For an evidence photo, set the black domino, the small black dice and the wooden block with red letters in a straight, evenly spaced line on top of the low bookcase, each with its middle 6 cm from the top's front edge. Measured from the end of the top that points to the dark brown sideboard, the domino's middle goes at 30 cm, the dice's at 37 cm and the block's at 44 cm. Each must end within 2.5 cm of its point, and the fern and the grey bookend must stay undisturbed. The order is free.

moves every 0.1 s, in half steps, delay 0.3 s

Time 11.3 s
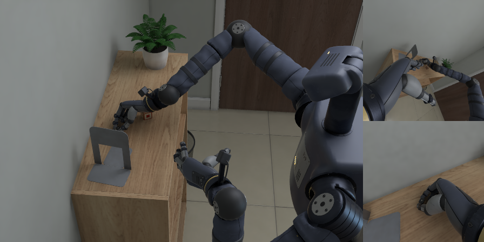C542 R440785564450573453431500573005t517532625i516561626m506544574r490540566l479539560e543716604 L510723474527523594596489475096t515512623i521394624m504394625r487393622l472396602e527789411

Ri502489497m500500497r500500497
R500500500m500500497r500500497l500500498
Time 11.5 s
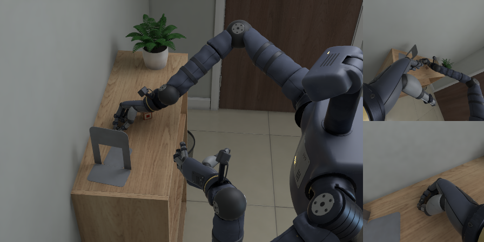C542 R440785564450573453431500573004t516533624i516559625m507544571r490540563l479539557e543716604 L510723474527523594596489475096t515512623i521394624m504394625r487393622l472396602e527789411

R503482501
R509460503t500510497i501491497m500500497r500501497l500500498
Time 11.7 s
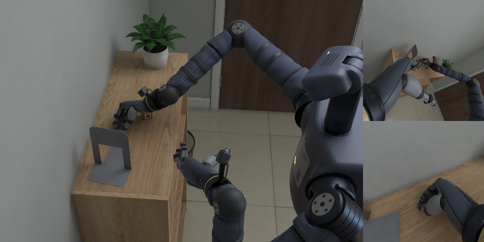C542 R440785564450573453431500573004t516533624i516559625m507544570r490540562l479540555e543716604 L510723474527523594596489475096t515512623i521394624m504394625r487393622l472396602e527789411

R532448512500502500500t501506499i500494498m500500497l500501498
R559452524t502505499i501495498r499501499l500501499
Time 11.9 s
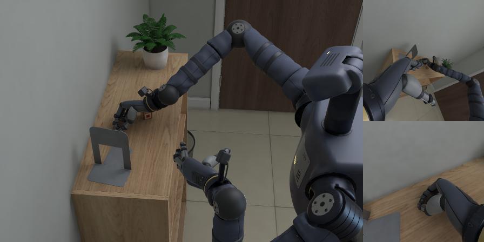C542 R440785564450573453431500573003t516533624i516560626m507544568r490540560l479540554e543716604 L510723474527523594596489475096t515512623i521394624m504394625r487393622l472396602e527789411

R576468532500502500500i501494498r499501500l500501501
R582484537t501507498i501493498l500500501
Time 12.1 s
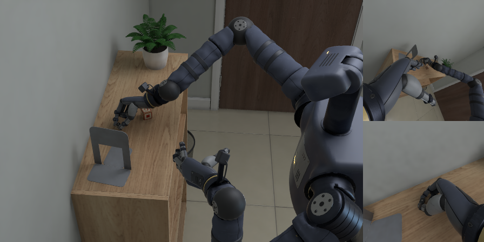C542 R441779564450573453431500573004t515533624i516560626m507544566r490541558l479540553e545713605 L509723474527523594596489475096t515512623i521394624m504394625r487393622l472396602e527789411

R583496539499502498500t501508498i501492498r500501500
R584500536499504498500t501510497i501491497m500501499r500501499l500500499
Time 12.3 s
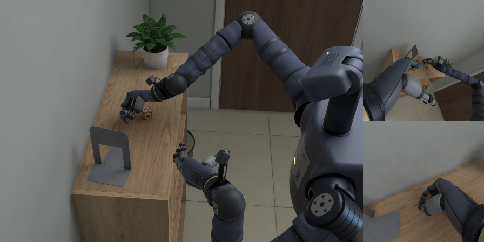C542 R449774567450573454432499574004t516533625i516560625m507544565r490541557l479541552e551710609 L509723474527523594596489475096t515512623i521394624m504394625r487393622l472396602e527789411

R582506534i502489497
R579514532502502499500t501512496i502488496m500501499r500501498l500501499
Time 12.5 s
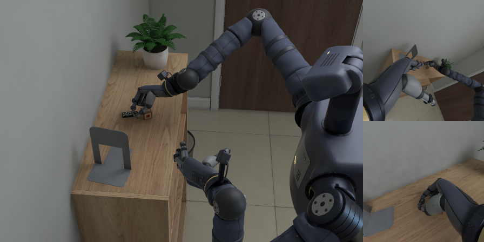C542 R458773572449573454433500574004t516533624i516560625m507544565r490542558l478541553e560710614 L510723475527523594596489475096t515512623i521394624m504394625r487393622l472396602e527789411

R557528525m500500499l500501499
R533538514500502500500t501511497
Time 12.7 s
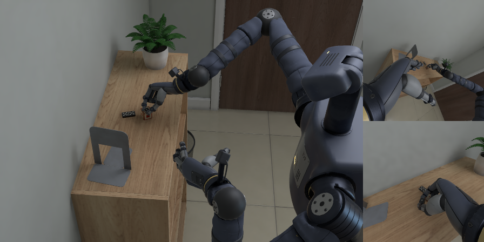C542 R467773576449573455434500575004t516533624i516560625m507545564r490542557l478541552e569713620 L509723475527523594596489475096t515512623i521394624m504394625r487393622l472396602e527789411

R513530506t501509498i501490497
Rt501506499i501494498
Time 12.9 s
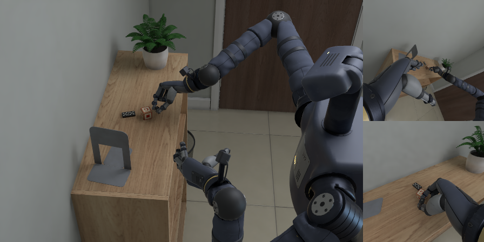C542 R475775579448573456435500576004t516534624i516560626m507545564r490543556l478542552e579718624 L510723474527523594596489475096t515512623i521394624m504394625r487393622l472396602e527789411

Rt501505499i501495499m500500501r500500501l501499501
Rm500499502r500499502l501499502
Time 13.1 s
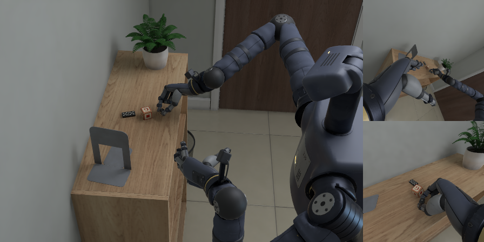C542 R478780580448573456435500576004t516533624i516560626m507545563r490543556l478542551e582722626 L510723475527523594596489475096t515512623i521394624m504394625r487393622l472396602e527789411

Rm500499503r500499503
hold
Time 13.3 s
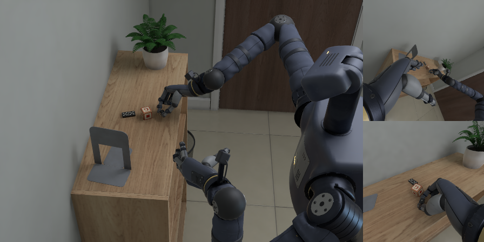C542 R478780580448573456435500576004t516533625i516560626m507545563r490543556l478542551e582723626 L509723475527523594596489475096t515512623i521394624m504394625r487393622l472396602e527789411

R498508501
R500522500
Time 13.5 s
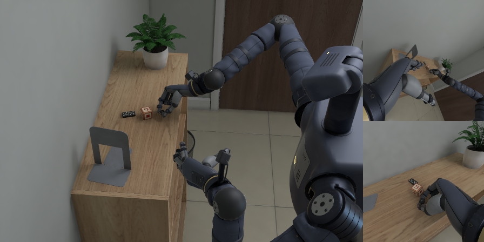C542 R478780580448573456435500576004t516533625i516560626m507544564r490542558l478541552e582723626 L510723474527523594596489475096t515512623i521394624m504394625r487393622l472396602e527789411

R500526500
R500518500
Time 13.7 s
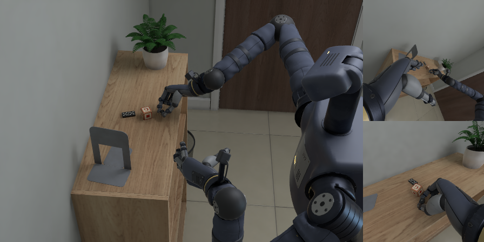C542 R478780580448573456435500576004t516533625i516560626m507544566r490542559l478541553e582723626 L510723475527523594596489475096t515512623i521394624m504394625r487393622l472396602e527789411

R500510500
hold
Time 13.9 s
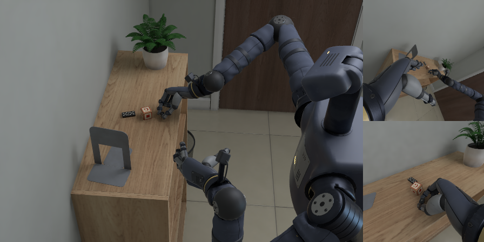C542 R478783580448573456435500576004t516533625i516560626m507544566r490542559l478541553e582723626 L509723474527523594596489475096t515512623i521394624m504394625r487393622l472396602e527789411

hold
Rl500500501
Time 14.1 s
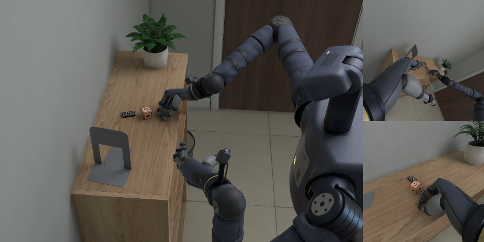C542 R478784580448573456435500576004t516533625i516560626m507544566r490542559l478541553e581723626 L509723474527523594596489475096t515512623i521394624m504394625r487393622l472396602e527789411

Rm500500501
Rt500503499i500497499
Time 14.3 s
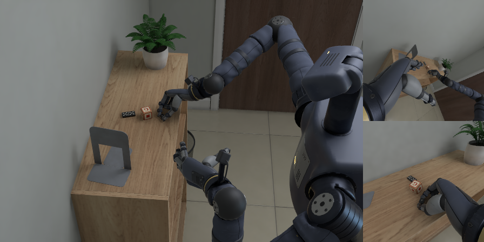C542 R478785580448573456435500576004t516533625i516560626m507544566r490542559l478541553e581724626 L510723474527523594596489475096t515512623i521394624m504394625r487393622l472396602e527789411

R500502500t499500500i499500500m500500499l500500499
Rt500498500i500502500m500500499
Rt500497500i500503500
R500500500t500496500i500504500
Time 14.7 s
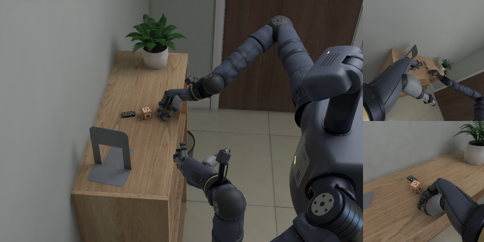C542 R478785580448573456435500576004t516533625i516560626m507544567r490542559l478541554e581724626 L510723474527523594596489475096t515512623i521394624m504394625r487393622l472396602e527789411

Rt499492500i499509500m500500502r500499502l501500501
R500488500498502501500t499483499i499518499r500498503l500500503
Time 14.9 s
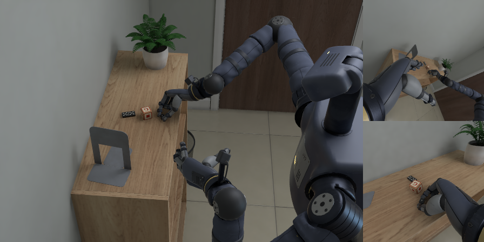C542 R478785580448573456435500576006t516532625i516561626m507544566r490542559l478541553e581724626 L510723474527523594596489475096t515512623i521394624m504394625r487393622l472396602e527789411

R501470502498506501500t499481499i500522498r500498503l501498505
R503458505498512504500t499490499i500512499m499500506r500499503
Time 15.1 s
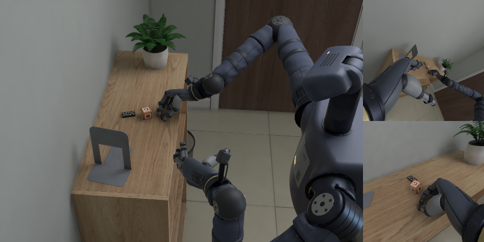C542 R478785580448573456435500576009t516529625i516563626m507544566r490542559l478541553e581724626 L510723474527523594596489475096t515512623i521394624m504394625r487393622l472396602e527789411

R504456509496520508500t500498500i500502500l501499503
R503460515493526512500i500496501m500500505r500500502
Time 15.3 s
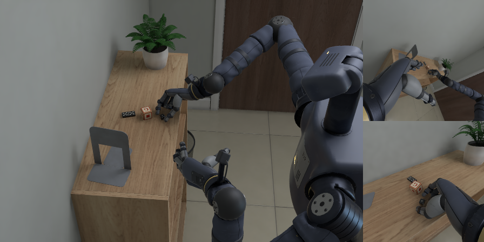C542 R478784580448573456436500577019t516523625i515571626m507544567r490541561l478541554e581724626 L509723475527523594596489475096t515512623i521394624m504394625r487393622l472396602e527789411

R502464521493526512500m500500502r500500502
R503474527494524509500l500500501
